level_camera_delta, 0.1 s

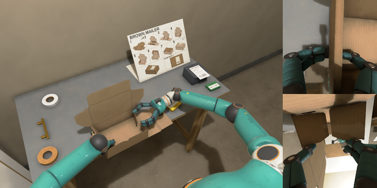R -1 843 622, -85 16 -50, 49 -9 -86, 76, tips 0 -45 145, 12 48 147, -12 47 147. L -185 916 479, -13 92 37, 87 -8 49, 37, tips 0 34 131, 12 -19 131, -12 -20 131. Base. Camera 930, 1 74 68, 100 -1 0

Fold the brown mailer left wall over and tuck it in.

R501514500500500498503t500497500i500499500m500500500 L500504499500501499495t500499500i500505500m500505500
